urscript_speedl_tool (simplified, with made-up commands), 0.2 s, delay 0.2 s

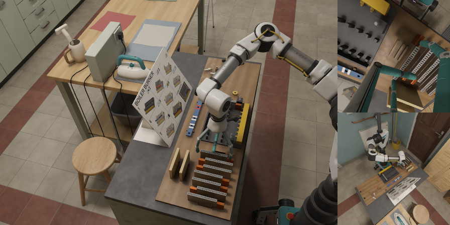R 128 1135 801, 0 100 0, -31 0 -95, 133, tips 0 53 154, 72 42 200, -72 42 200. Base. Camera 1202, -6 74 67, 100 7 0

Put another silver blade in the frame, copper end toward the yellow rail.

speedl(in_tool([0.000, 0.000, 0.000, 0.00, 0.00, 0.00]), a=5)
rq_move(73)
set_thumb([0.000, 0.000, 0.000])
set_index([-0.035, -0.020, 0.010])
set_middle([0.035, -0.021, 0.010])
set_base([0.000, 0.000, 0.00])
